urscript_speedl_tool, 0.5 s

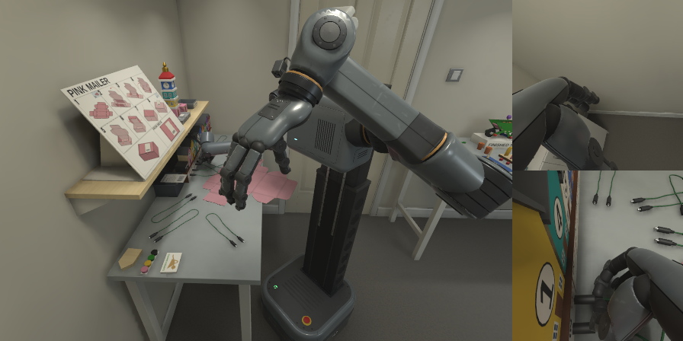R -328 722 1306, -50 86 -6, 40 29 87, 0, tips 16 39 106, 25 55 109, 6 45 64, -13 42 57. L 4 219 344, 0 100 0, 79 0 61, 96, tips 17 13 122, 29 -106 123, 6 -107 125, -18 -107 121. Base. Camera 743, 0 51 86, 100 0 0

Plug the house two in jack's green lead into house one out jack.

speedl(in_tool([0.008, -0.014, 0.008, 0.00, 0.00, 0.00]), a=5) # right
rq_move(255) # right
set_thumb([0.003, 0.011, -0.006]) # right
set_index([0.000, -0.009, -0.008]) # right
set_middle([0.000, 0.000, 0.000]) # right
set_ring([0.000, 0.002, -0.002]) # right
speedl(in_tool([-0.003, 0.001, 0.001, 0.00, 0.00, 0.00]), a=5) # left
rq_move(0) # left
set_thumb([0.000, 0.000, 0.000]) # left
set_index([0.000, 0.000, 0.000]) # left
set_middle([0.000, 0.000, 0.000]) # left
set_ring([0.000, 0.000, 0.000]) # left
set_base([0.000, 0.000, -0.004])
